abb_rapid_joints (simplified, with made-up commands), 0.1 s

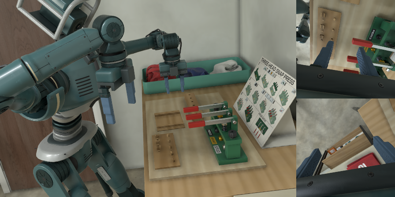R joints 129 57 -100 108 -63 105 -127, 383 -260 410, 0 0 -100, 0 100 0, 110. L joints 83 66 -73 128 94 -100 -3, 350 252 253, 1 0 -100, 91 41 1, 50. Torso joints 424. Base. Camera 763 -889 735, -40 83 -39, 92 38 -12
T_ROB_R: MoveAbsJ [128.9,57.2,-100.2,108.3,-62.6,104.8,-127.2], v10, fine, tool0;
T_ROB_R: g_MoveTo 110.0;
T_ROB_L: MoveAbsJ [82.9,65.6,-73.0,128.3,93.8,-100.1,-3.3], v10, fine, tool0;
T_ROB_L: g_MoveTo 50.2;
Set_torso [423.9];
Set_base [0.0,0.0,0.0];

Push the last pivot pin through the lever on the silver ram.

T_ROB_L: MoveAbsJ [83.1,72.0,-70.9,135.8,97.6,-100.5,-1.8], v300, fine, tool0;
